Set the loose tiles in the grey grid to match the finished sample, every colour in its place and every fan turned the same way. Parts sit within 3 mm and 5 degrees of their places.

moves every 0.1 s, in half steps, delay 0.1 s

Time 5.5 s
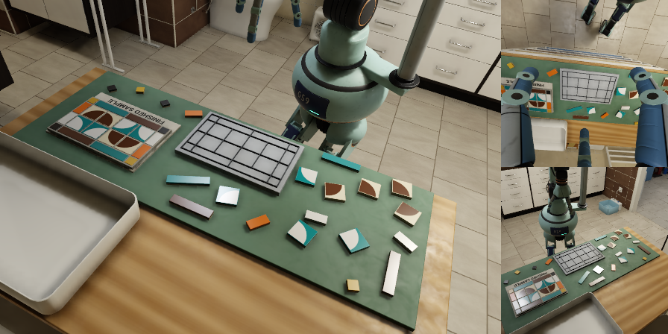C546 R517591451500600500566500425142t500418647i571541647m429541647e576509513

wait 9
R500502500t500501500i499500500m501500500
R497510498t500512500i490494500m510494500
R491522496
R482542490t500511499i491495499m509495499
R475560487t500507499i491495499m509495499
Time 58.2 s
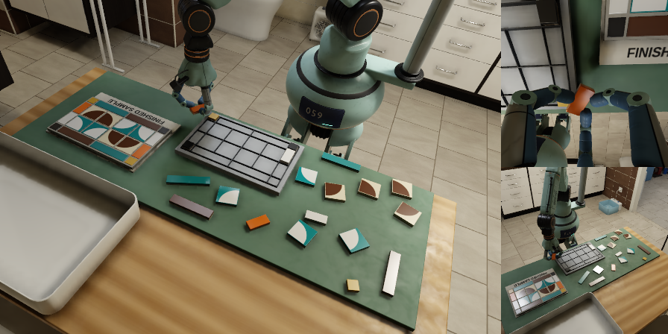C546 R481653446502600495441505581023t500476632i514510631m486510631e536528473

R520502464491432501500
R515510474494450501500
R509518485496470500500t500507496m500494498
R505512492497486499500
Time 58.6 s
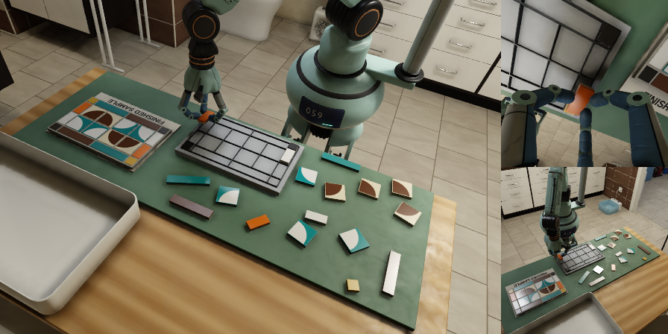C546 R485654439504600491412507547023t500476632i514509631m486510631e537528471

hold
R500500500498500501500
hold
hold
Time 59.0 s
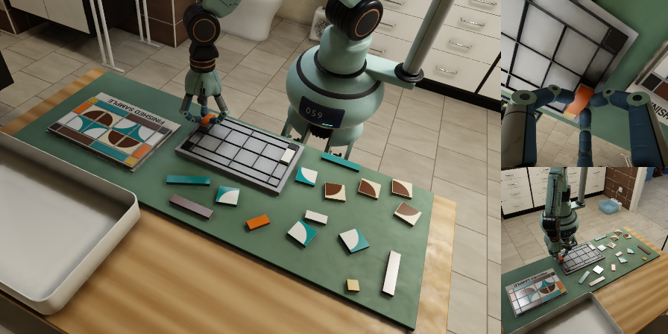C546 R486655438504599490410508544023t500476632i514509631m486510631e537529471

R499508498m499494499
R497518495502498499500
R497518495
R499514498
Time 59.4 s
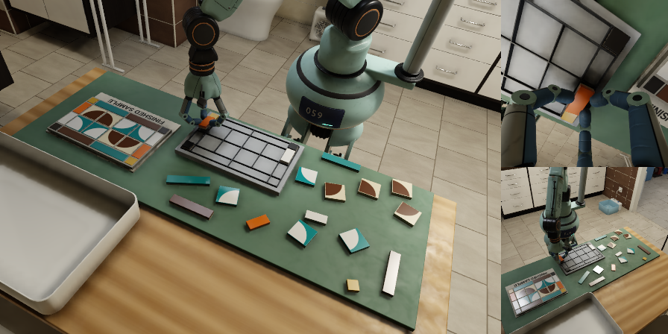C546 R485658438504599491410508543023t500476632i514509631m486510631e535530470

R499506503
R500500504
R500500507
R499500506503500501500
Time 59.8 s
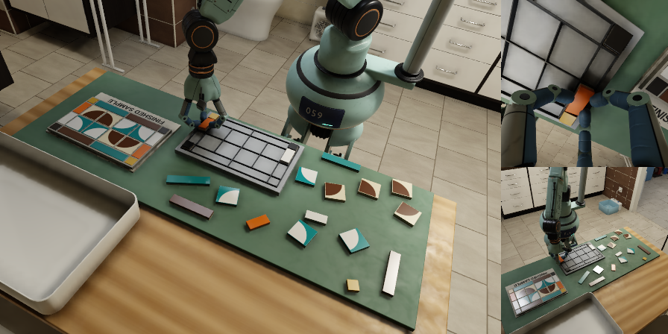C546 R485659439504599491410508543023t500475632i514509631m485509632e534531469

R499502503510500501500
R500504500515500502500
R500502500513500502500
hold
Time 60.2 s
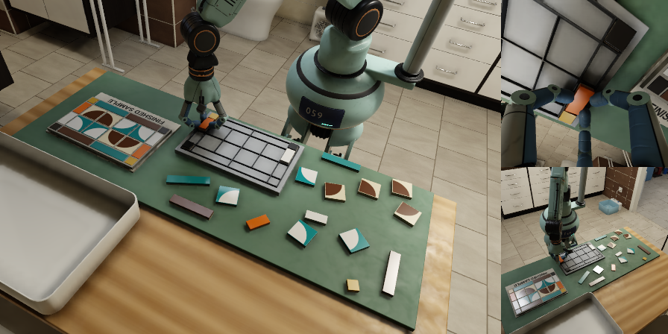C546 R485659439503600498410504543023t500475632i514509631m485509632e535532468

hold
Rt500506497i500497499m500497499
Rt500502499i500499500m500499500
Rt500499500i501501500m499501500
Rt500497500i503502500m497502500
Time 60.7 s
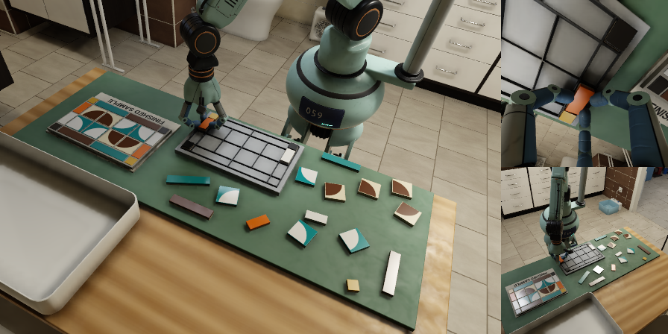C546 R485659439503600499410503543023t500475632i514509631m485509632e535532467

Rt500495500i505503500m495503500
Rt500491501i511506501m489506501
Rt500494501
Rt500499500m493503501
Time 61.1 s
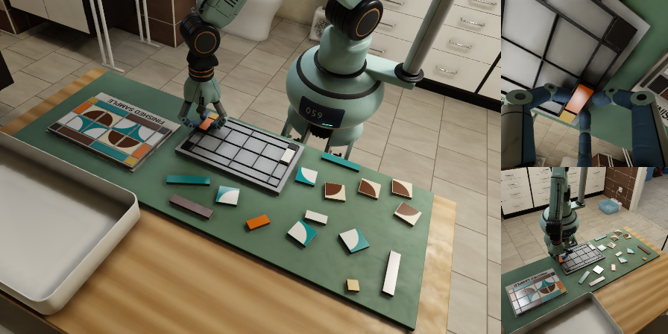C546 R485659439503600499410503543039t500468633i521513632m478513632e535532467

Rt500503499
Ri502500500
hold
R500498500
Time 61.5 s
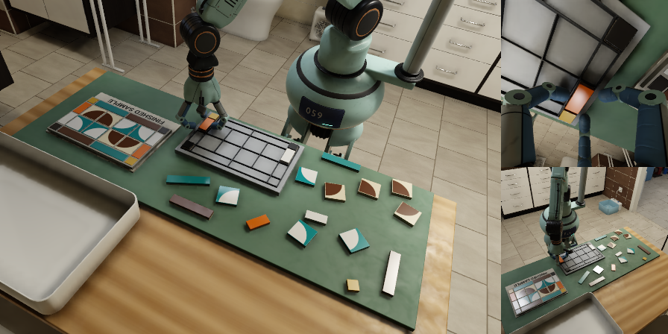C546 R485659439503600499410503543045t500469632i526515632m474515633e535532467

R500494500
R500486500
R500480500
R500486500
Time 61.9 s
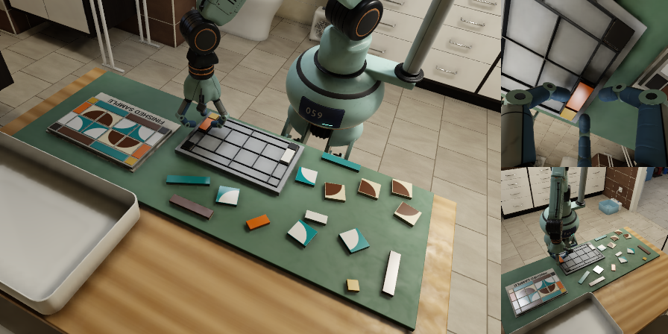C546 R485657439503600499410503543045t500469632i527515632m474515633e535531468

R500494500
hold
hold
R501496486500490500500
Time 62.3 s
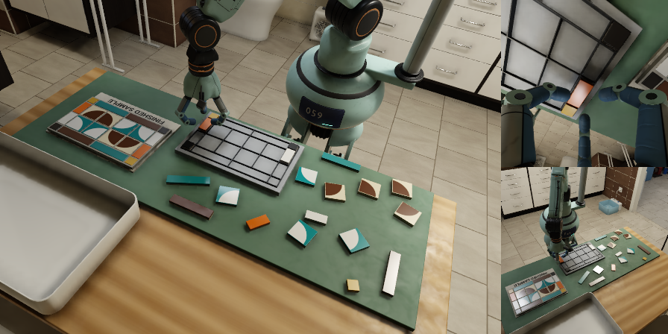C546 R485655439503600499410503543045t500469632i527515632m474515633e536530468

R499494468500476500500
R498496440500456500500
R497498415498438501500
R498500393498428501500
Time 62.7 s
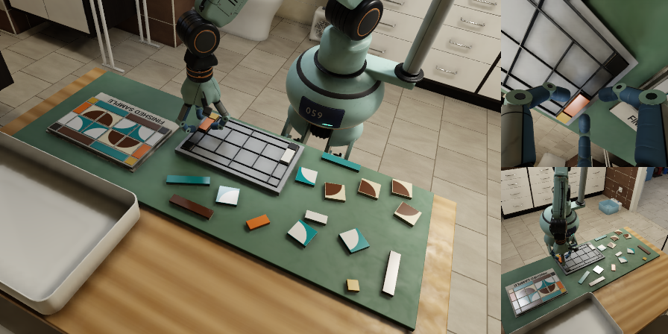C546 R485655427503600500401503514045t500469632i527515632m474515633e536533463

R498500379498424501500
R497500377498422501500
R497500377498424501500
R497500377497424502500
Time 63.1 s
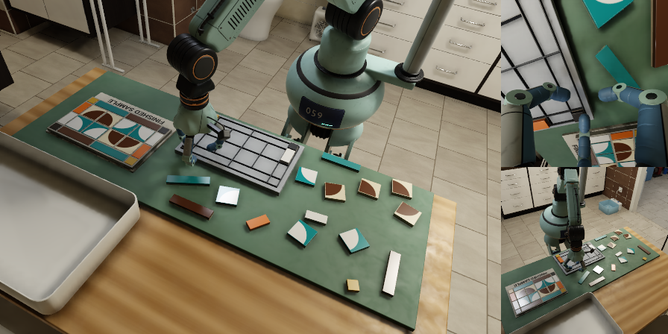C546 R484654404502600501407503463045t500469632i527515632m474515633e535540454

R497502377497424502500
R498502386497426502500
R499506402497432502500
R499518430498448501500
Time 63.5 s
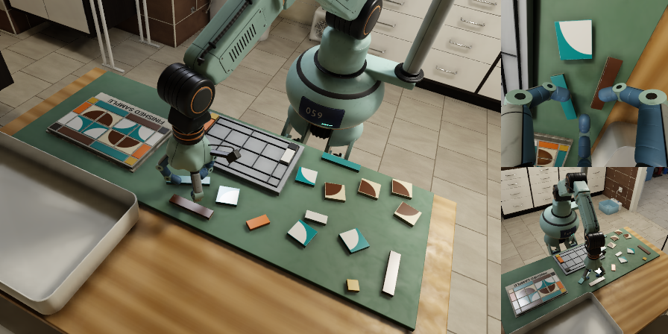C546 R484655378501600501441501419045t500469632i527515632m474515633e534555442

R500528458498466501500
R499520479498484501500
hold
hold
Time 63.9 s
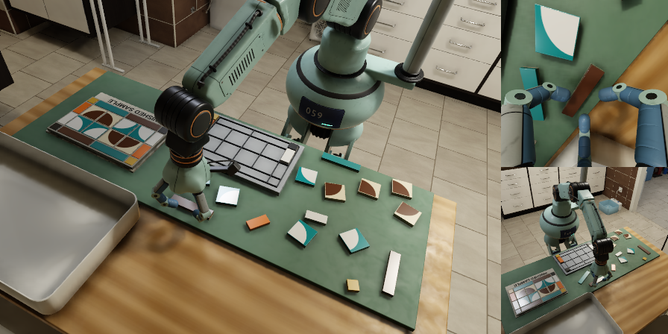C546 R484659370500600501460501408045t500469632i527515632m474515633e533566435

hold
R501514502
R501528502
R503526501500502500500
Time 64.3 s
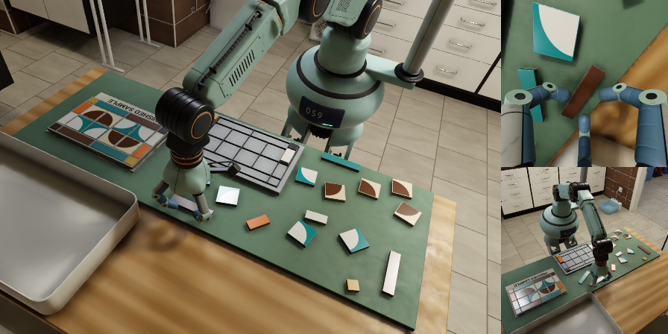C546 R484661370500600500460500408045t500469632i527515632m474515633e533566435

R502516499
R500506500
hold
hold
